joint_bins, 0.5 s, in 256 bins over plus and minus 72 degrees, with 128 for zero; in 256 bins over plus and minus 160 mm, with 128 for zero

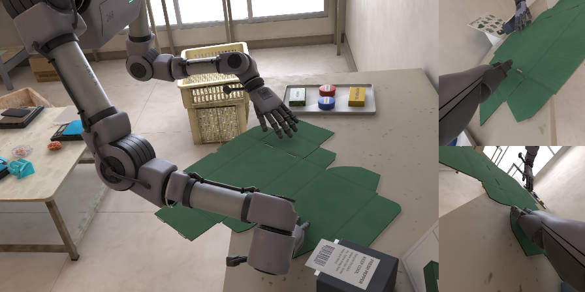R joints 21 18 61 63 -90 -106, 467 -289 773, 8 16 -98, -5 99 16, 29, tips 56 104 75, 30 142 97, 5 153 102, -20 145 98, -44 120 88. L joints -16 6 111 38 -63 -56, 375 203 800, 15 -5 -99, -64 76 -14, 29, tips 56 -104 74, 30 -143 97, 5 -153 102, -20 -144 98, -44 -120 88. Torso joints 532. Base. Camera 574 -929 1512, -26 80 -54, 96 23 -13

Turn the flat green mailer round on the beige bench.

128 128 128 128 128 128 38 128 128 128 128 128 128 128 128 128 128 128 128 128 128 128 160 131 97 146 104 98 76 128 128 128 128 128 128 128 128 128 128 128 128 128 128 128 128 128 128 128
